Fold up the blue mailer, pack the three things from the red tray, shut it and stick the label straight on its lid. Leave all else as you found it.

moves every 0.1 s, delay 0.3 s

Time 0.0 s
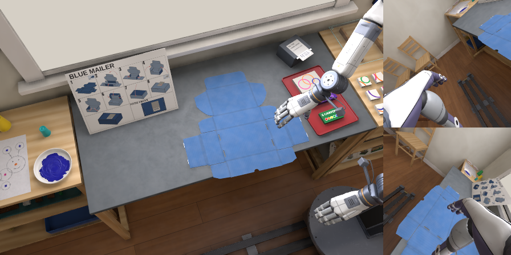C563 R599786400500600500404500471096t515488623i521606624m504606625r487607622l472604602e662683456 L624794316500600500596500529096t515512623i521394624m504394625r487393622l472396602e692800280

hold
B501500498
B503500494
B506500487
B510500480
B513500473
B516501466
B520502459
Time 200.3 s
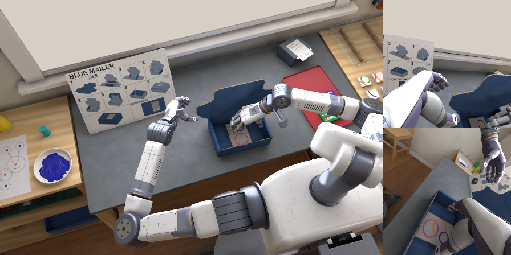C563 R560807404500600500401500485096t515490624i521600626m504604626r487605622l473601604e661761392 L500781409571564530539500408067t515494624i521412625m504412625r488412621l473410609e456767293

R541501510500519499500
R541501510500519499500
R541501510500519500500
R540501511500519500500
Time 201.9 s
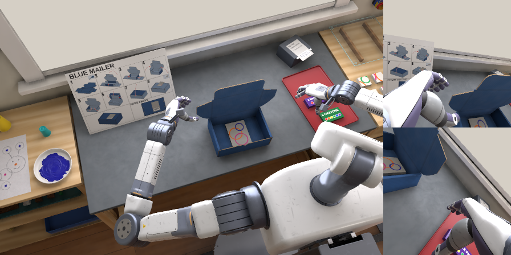C563 R628810435500600500438500579096t515489623i521604625m504604626r487605622l472604603e705744365 L500781409571564530539500408067t515494624i521412625m504412625r488412621l473410609e456767293

R534504529501514499500
R526503522501511499500
R515502512
R505501504500502500500
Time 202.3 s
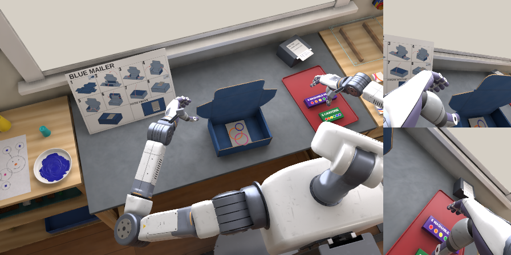C563 R645812449499600499458500591096t515489623i521604625m504604626r487605622l472604603e706743364 L500781409571564530539500408067t515494624i521412625m504412625r488412621l473410609e456767293

R500500500
hold
hold
R500512500t500504501i500496501m500496500r500496500l500496502
R500525500
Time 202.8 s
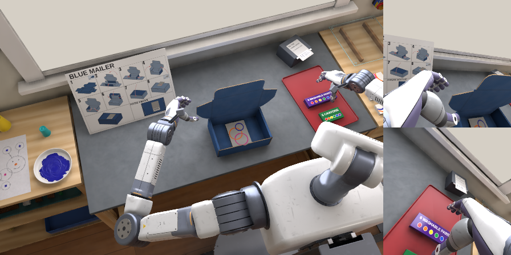C563 R651813454500600500465500594096t515489623i521604625m504604626r487605622l472604603e705744365 L500781409571564530539500408067t515494624i521412625m504412625r488412621l473410609e456767293

R499536499t500507501i500497500m500496500
R499537500t500505500i500501499m500496500r500496500
R499532500t500504500m500496500l500501500
R500524500t500504500i500507498m500496500r500496500l500504498
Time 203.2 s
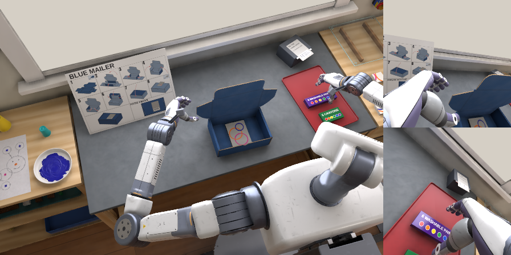C563 R651819454500600500465500594091t515493624i521597627m504601626r487602622l472600605e704746365 L500781409571564530539501408067t515494624i521412625m504412625r488412621l473410609e456767293

R501514500t500505500i500509498m500496500r500496500
Rm500496500r500496500
Rt500504500m500496500r500496500
Rt500504500m500495500r500496500
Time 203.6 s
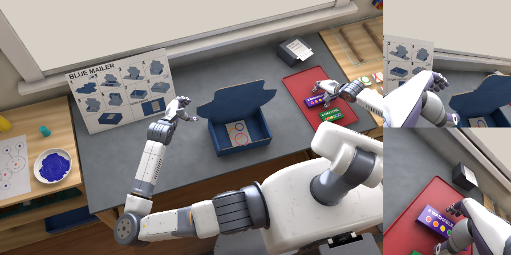C563 R650831454500600500465500594083t515498625i521597627m504597626r487597622l472602604e701752366 L500781409571564530539500408067t515494624i521412625m504412625r488412621l473410609e456767293

Rt500504500m500495500r500496500
Rt500504500m500495500r500496500
Rt500504500m500495500r500496500
Rt500504500m500495500r500496500
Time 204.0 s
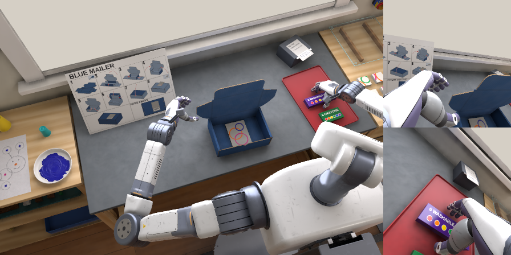C563 R650831454500600500465500594079t515504625i521604625m504591626r488592622l472603603e701753366 L500781409571564530539500408067t515494624i521412625m504412625r488412621l473410609e456767293

Rm500495500r500496500
Rt500503500m500495500r500495500
Rt500503500m500495500r500496500
Rt500503500m500495500r500495500
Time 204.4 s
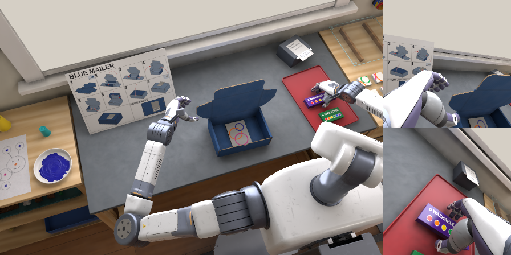C563 R650831454500600500465500594071t515508625i521604625m504585626r488587622l472603603e701753366 L500781409571564530539500408067t515494624i521412625m504412625r488412621l473410609e456767293

Rt500503500m500495500r500495500
Rt500503500m500494500r500495500
Rm500494500r500495500
Rt500502500m500500499r500495500
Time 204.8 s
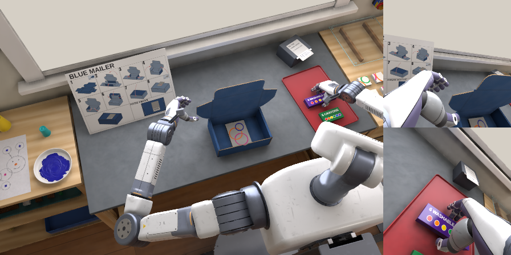C563 R650831454500600500465500594065t515512625i521604625m504579626r488582622l472603603e701753366 L500781409571564530539500408067t515494624i521412625m504412625r488412621l473410609e456767293

Rt500502500r500495500
Rt500499500i500497501m500498500r500505500
Rt500505499i500493502m500495500
Rt500503500i500493501r500494500l500497502
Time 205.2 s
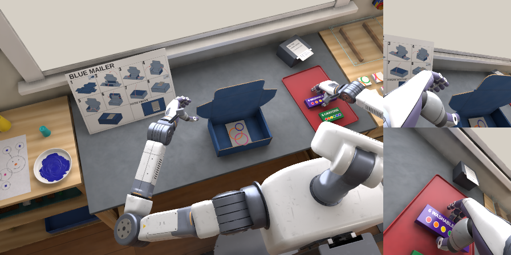C563 R650831454500600500465500594060t515514625i521604625m504575625r488576622l472603603e701753366 L500781409571564530539500408067t515494624i521412625m504412625r488412621l473410609e456767293

Rm500499500r500494500
Rt499497500
Ri500498499r500494499l500497501
Rl500497501
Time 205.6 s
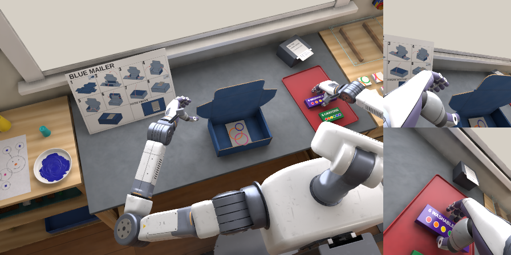C563 R650831454500600500465500594054t515516624i521597626m504573625r488576622l472602604e701753366 L500781409571564530539500408067t515494624i521412625m504412625r488412621l473410609e456767293

Rt500499500i500497500r500494500l500499501
Rt500499500i500495500m500501500r500501500l500497502
Rl500486504
Ri500496500l500498501
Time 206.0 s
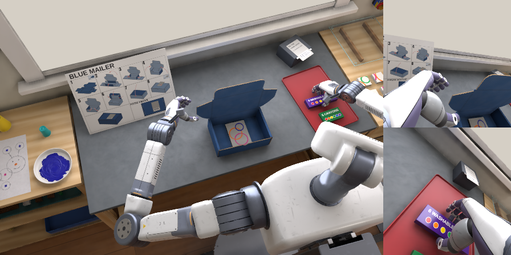C563 R650831454500600500465500594056t515512624i521594625m504573625r488569622l472598605e701753366 L500781409571564530539500408067t515494624i521412625m504412625r488412621l473410609e456767293

Rt500487500i500504500m500519500r500525500
Rt500482500i500510500m500521501r500528500l500511496
Rm500521500r500523500
Rm500512499r500511499
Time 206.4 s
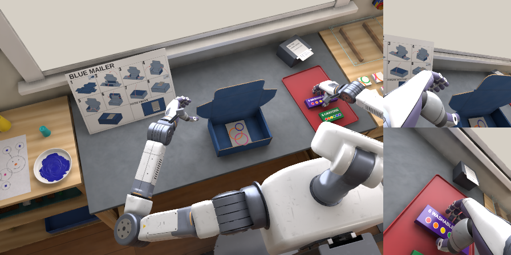C563 R650831454500600500465500594055t515511624i521589625m504574626r488571622l472592608e701753366 L500781409571564530539500408067t515494624i521412625m504412625r488412621l473410609e456767293

hold
hold
hold
hold
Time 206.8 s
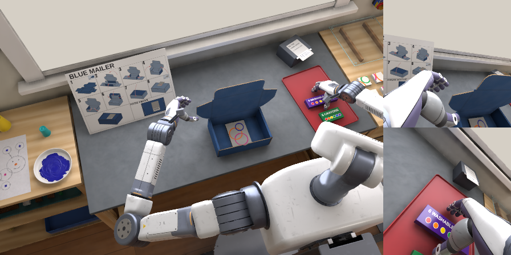C563 R650831454500600500465500594090t515494624i521600625m504598626r488599622l472600605e701753366 L500781409571564530539500408067t515494624i521412625m504412625r488412621l473410609e456767293

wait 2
R500490500
R500473500e508484500
R500458500
R500454499
R500463500
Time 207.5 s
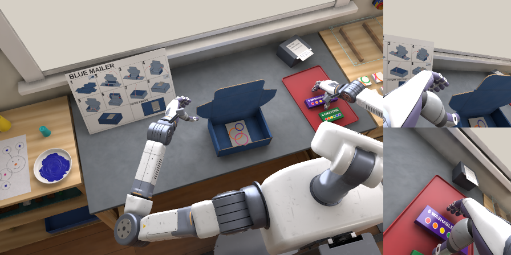C563 R650829454500600500465500594091t515493624i521600625m504600625r487600622l472600605e701752366 L500781409571564530539500408067t515494624i521412625m504412625r488412621l473410609e456767293

R500481500
hold
hold
hold
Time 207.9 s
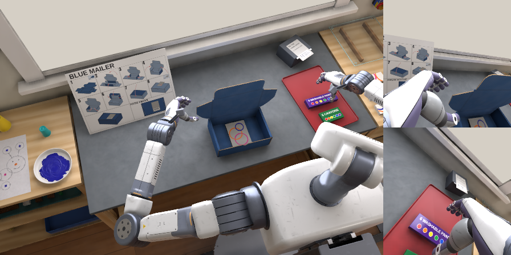C563 R650813453500600500465500594091t515493624i521600625m504600625r487600622l472600605e705744365 L500781409571564530539501408067t515494624i521412625m504412625r488412621l473410609e456767293

R501512499500501500500t500505500i500495500m500495500r500495500l500496502
R501525497500502500500
R501535496500503500500t500505500i500496500m500495500l500496502
R502536496t500504500i500496500m500495500r500495500l500496502
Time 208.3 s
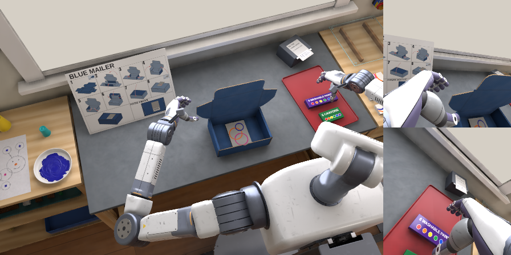C563 R650813454500600500465500594091t515494624i521600625m504600625r487600622l472600605e705744365 L500781409571564530539500408067t515494624i521412625m504412625r488412621l473410609e456767293

R501532497t500505500i500496500m500495500r500495500l500496502
R501526498500501500500i500496500m500495500l500496502
R500514500t500504500i500496500m500495500r500495500l500495502
Rt500504500i500496500m500495500r500495500l500495501
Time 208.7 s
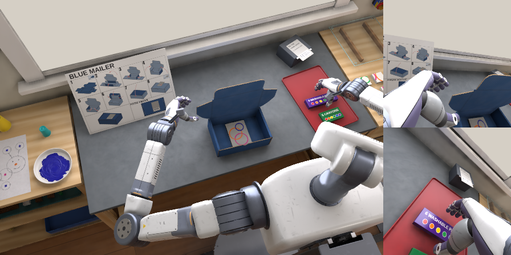C563 R651826452500600500468500595078t515500624i521593626m504593625r488593622l472595607e703748365 L500781409571564530539500408067t515494624i521412625m504412625r488412621l473410609e456767293

R500500501t500505500i500496500m500495500r500495500l500494501
Rt500504500i501496500m500495500r500495500l500496500
Rt500504500i501496500m500495500r500495500l500496500
Rt500504500i500496500m500495500r500495500l500496500
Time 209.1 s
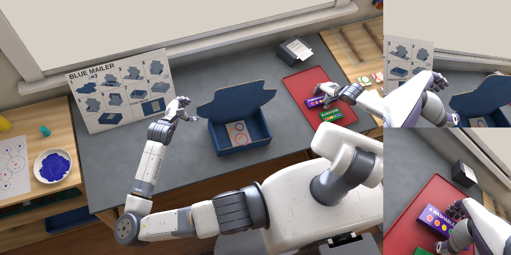C563 R651831452500600500469500595067t515505624i520588625m504587625r488587622l472588609e702752365 L500781409571564530539500408067t515494624i521412625m504412625r488412621l473410609e456767293

Rt500504500i500495500m500495500r500495500l500496500
Rt500504500i500495500m500495500r500495500l500496500
Rt500504500i500495500m500495500r500495500l500496500
Rt500504500i500495500m500495500r500495500l500496500
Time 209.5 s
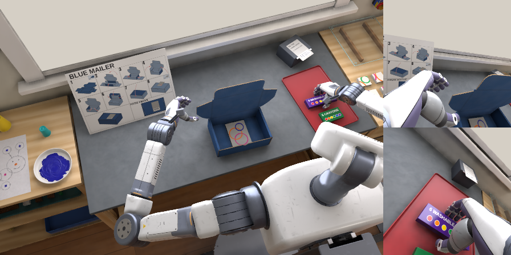C563 R651831452500600500469500595057t515510624i521583625m504581625r488581622l472582610e702752365 L500781409571564530539500408067t515494624i521412625m504412625r488412621l473410609e456767293

Rt500504500i500495500m499500500r500495500l500496500
Rt500504500i500495500m500501500r500495500l500496500
Rt500505500i500495500m500502500r500495500l500496500
Rt500500499i500494500r500500499l500496500
